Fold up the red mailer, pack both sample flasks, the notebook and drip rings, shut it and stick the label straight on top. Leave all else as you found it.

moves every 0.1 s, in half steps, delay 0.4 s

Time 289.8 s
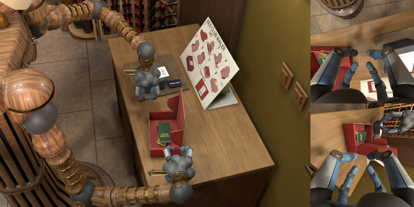C550 R518840469500550587571439535045t500467679i533500678m500532679r467500679e422842425 L485847566500600500426500568042t500530679i530500679m500469679r469500679e419779646

L580498562501492499500t500496498i494500498m500506498r506500498
L577496562501492499500t500499500i499500500m500502500r502500500
L577498562501490499500
L578498564500490497500t500502501
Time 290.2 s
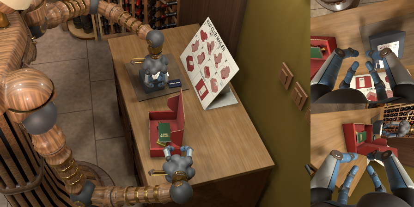C550 R518840470500550587571439536045t500467679i533500678m500532679r467500679e423842425 L497846585500600500423500564035t500526679i527500679m500472679r472500679e416774650

L577498562500490497500t500501500e545482480
L559498546
L528498521503498497500
hold
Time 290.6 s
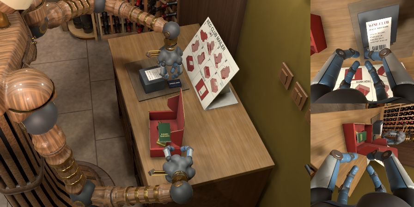C550 R518840469500550587571439536045t500467679i533500678m500532679r467500679e422842426 L515846599499600500419499559031t500525679i525500678m500474679r475500679e423771647

hold
hold
hold
L499498496
